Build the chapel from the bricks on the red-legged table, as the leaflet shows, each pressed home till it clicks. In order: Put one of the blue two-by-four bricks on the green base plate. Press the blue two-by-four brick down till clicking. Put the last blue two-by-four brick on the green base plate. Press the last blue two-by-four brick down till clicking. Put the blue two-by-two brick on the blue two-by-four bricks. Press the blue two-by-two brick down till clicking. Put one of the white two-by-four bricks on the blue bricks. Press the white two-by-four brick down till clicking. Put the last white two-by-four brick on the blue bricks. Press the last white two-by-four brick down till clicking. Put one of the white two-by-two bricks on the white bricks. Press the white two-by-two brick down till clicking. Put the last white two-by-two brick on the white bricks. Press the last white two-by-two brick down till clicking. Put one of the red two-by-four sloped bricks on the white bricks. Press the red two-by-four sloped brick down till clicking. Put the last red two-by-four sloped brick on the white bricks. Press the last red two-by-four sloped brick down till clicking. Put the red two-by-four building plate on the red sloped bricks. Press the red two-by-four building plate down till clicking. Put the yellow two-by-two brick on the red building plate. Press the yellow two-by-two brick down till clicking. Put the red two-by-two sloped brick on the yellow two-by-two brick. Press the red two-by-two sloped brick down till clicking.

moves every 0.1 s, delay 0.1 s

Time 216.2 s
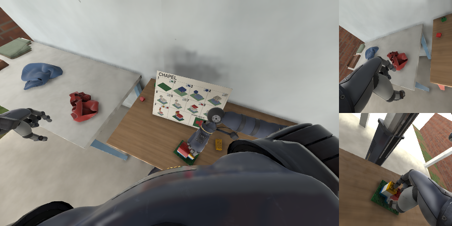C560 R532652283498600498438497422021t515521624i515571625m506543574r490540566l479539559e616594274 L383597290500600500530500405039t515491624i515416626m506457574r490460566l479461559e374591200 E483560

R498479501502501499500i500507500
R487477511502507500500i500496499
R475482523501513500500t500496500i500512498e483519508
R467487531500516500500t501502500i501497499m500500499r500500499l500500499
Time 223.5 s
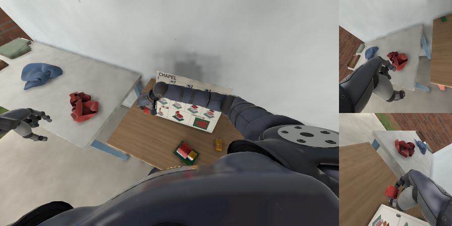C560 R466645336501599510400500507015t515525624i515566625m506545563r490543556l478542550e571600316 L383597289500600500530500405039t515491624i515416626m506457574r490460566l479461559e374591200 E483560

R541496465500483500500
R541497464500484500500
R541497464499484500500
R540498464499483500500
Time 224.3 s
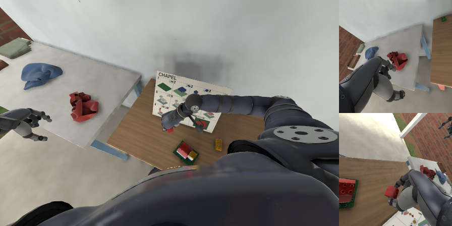C560 R502642304496599510410500457015t515525624i515566625m506545563r490543556l478542550e604586303 L383597289500600500530500405039t515491624i515416626m506457574r490460566l479461559e374591200 E483560

R540502464500482500500
R539503463500482500500
R538504462499482500500
R532504466499484500500t500517495
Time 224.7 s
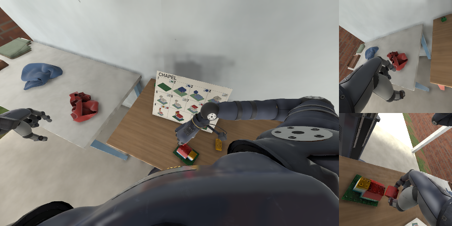C560 R519643288493599509424500435015t515525624i515566625m506545563r490543556l478542550e616576295 L383597289500600500530500405039t515491624i515416626m506457574r490460566l479461559e374591200 E483560

R523504475499488499500
R513503485499492499500
hold
R500500499
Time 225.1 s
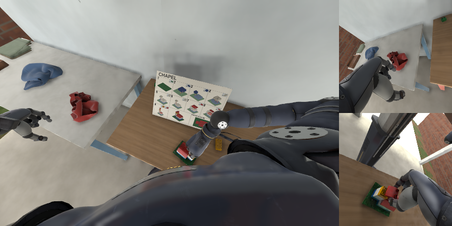C560 R527645278492599507435500424015t514525624i515566625m506545563r490543556l478542550e619572292 L383597289500600500530500405039t515491624i515416626m506457574r490460566l479461559e374591200 E483560

R500500500
hold
R500500499500501500500
R498500498500503500500
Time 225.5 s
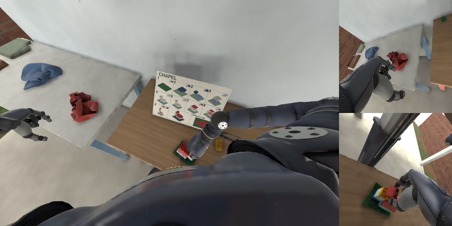C560 R528645278492599506436500424015t514525624i515566625m506545563r490543556l478542550e619572292 L383597289500600500530500405039t515491624i515416626m506457574r490460566l479461559e374591200 E483560

R498503497
R499508498
R500510499
R500510500
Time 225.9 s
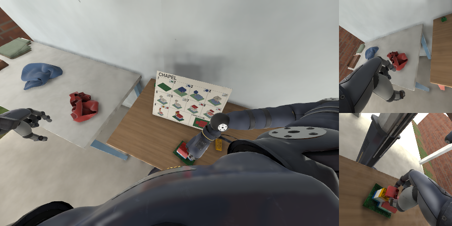C560 R527647277492599507434500425015t514525624i515566625m506545563r490543556l478542550e619574292 L383597289500600500530500405039t515491624i515416626m506457574r490460566l479461559e374591200 E483560

R500509501
R500506500
R500504500
R500504500
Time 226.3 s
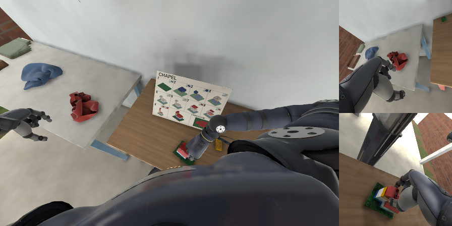C560 R527650277492599507434500425015t514525624i515566625m506545563r490543556l478542550e618575291 L383597289500600500530500405039t515491624i515416626m506457574r490460566l479461559e374591200 E483560

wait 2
Rt502512497i502487496
Rt501504499i501496499
Rt500499500i500501500
Rt500498500i500502500
Rt500497500i500503500
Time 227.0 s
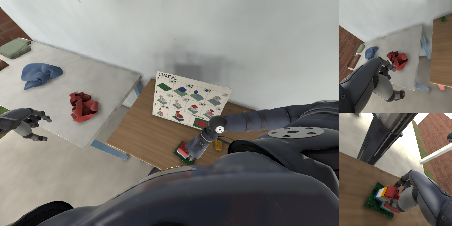C560 R527651277492599507434500425018t514523624i515568625m506545563r490543556l478542550e618576292 L383597289500600500530500405039t515491624i515416626m506457574r490460566l479461559e374591200 E483560

hold
Ri500502500
Rt501500500i500502500m500499505r500499502l500499501
Rt501499500i500503500m500498507r500498506l501498505
Rm500498508r500499505l500498504
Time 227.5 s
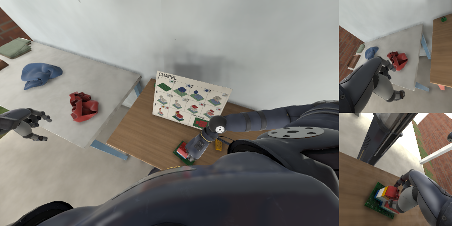C560 R527651277492599507434500425021t514521624i515571625m506544566r490542557l478541551e618576291 L383597289500600500530500405039t515491624i515416626m506457574r490460566l479461559e374591200 E483560

R500498500m500500506r500499503l501499506
R500488500r500498504
R501479501m500500502l501499504
R504485504499500498500m500500502r500499503l500500502
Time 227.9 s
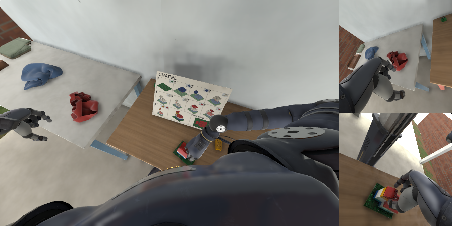C560 R527648277492599507434500425023t515521624i515573625m506543573r490540563l479540558e618575291 L383597289500600500530500405039t515491624i515416626m506457574r490460566l479461559e374591200 E483560

R507495508497499496500r500500502l500500501
R510499512495498495500
R510500513495498495500r500501501
R507502508
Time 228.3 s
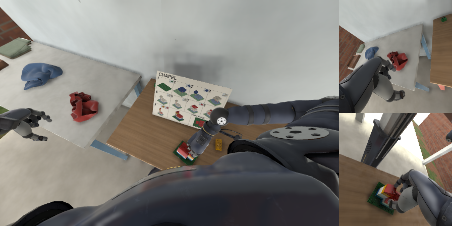C560 R531645281499600501435500424023t515520624i515573625m506543574r490540565l479539559e619572293 L383597289500600500530500405039t515491624i515416626m506457574r490460566l479461559e374591200 E483560

R502505502
R501508499500500499500
R500509499
R501510501
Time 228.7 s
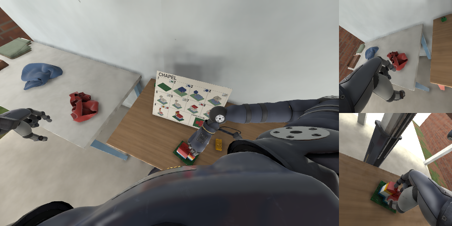C560 R532647282500600500435500424022t515520624i515573625m506543574r490540566l479539559e618573293 L383597289500600500530500405039t515491624i515416626m506457574r490460566l479461559e374591200 E483560

R501511502
R502512502i500503501
R502513502
Ri500505502
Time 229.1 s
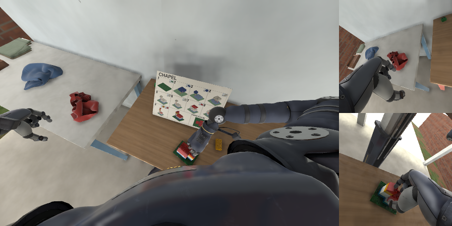C560 R531648282499600499436498424021t515520624i515570624m506543574r490540566l479539559e618573294 L383597290500600500530500405039t515491624i515416626m506457574r490460566l479461559e375591200 E483560

R503513503i500506502
Ri500508503
Ri500509503
R503512503i499510503
R503507503i499511502
R503500503i499512502
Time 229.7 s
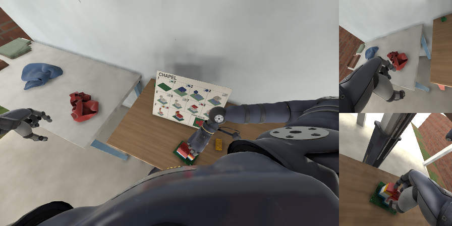C560 R531647282499600498435498424021t515520624i515570625m506543574r490540566l479539559e618573293 L383597289500600500530500405039t515491624i515416626m506457574r490460566l479461559e375591200 E483560

R502489502
R503478501i500508501
R513475506i500497499
R525477513t500495501i500498499
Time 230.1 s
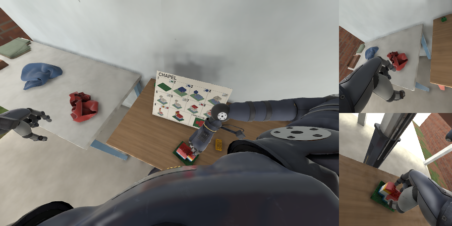C560 R534640283500600500435500424026t515520624i515580627m506543574r490540566l479539559e621567291 L383597289500600500530500405039t515491624i515416626m506457574r490460566l479461559e374591200 E483560

R533477517t500487501i500507499
R535476517t500485500i500512499
R528479512
R518485506
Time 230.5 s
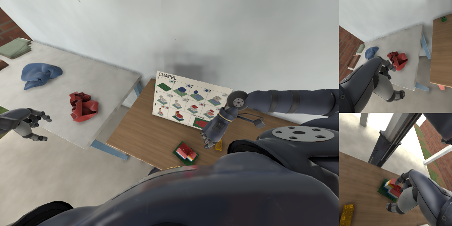C560 R548630290500600500435500424045t515506624i515588625m506543574r490540566l479539559e627551283 L383597289500600500530500405039t515491624i515416626m506457574r490460566l479461559e374591200 E483560

R509492502i500501500
hold
hold
hold
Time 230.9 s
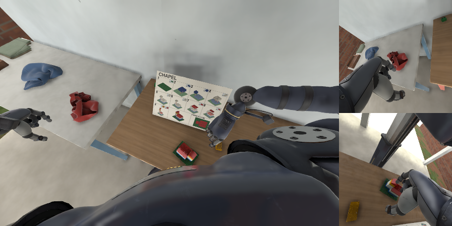C560 R550628290500600500435500424047t515504624i515590625m506543574r490540566l479539559e628548281 L383597289500600500530500405039t515491624i515416626m506457574r490460566l479461559e374591200 E483560

hold
hold
hold
hold
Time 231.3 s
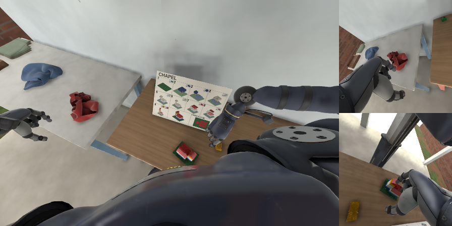C560 R550628290500600500435500424047t515504624i515589625m506543574r490540566l479539559e628548281 L383597289500600500530500405039t515491624i515416626m506457574r490460566l479461559e374591200 E483560

hold
hold
hold
hold
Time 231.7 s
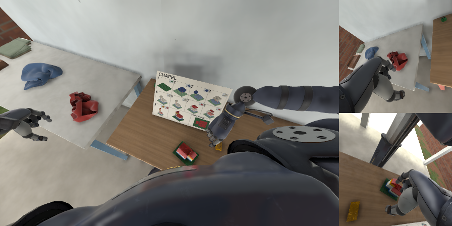C560 R550628290500600500435500424047t515504624i515589625m506543574r490540566l479539559e628548281 L383597289500600500530500405039t515491624i515416626m506457574r490460566l479461559e374591200 E483560

done
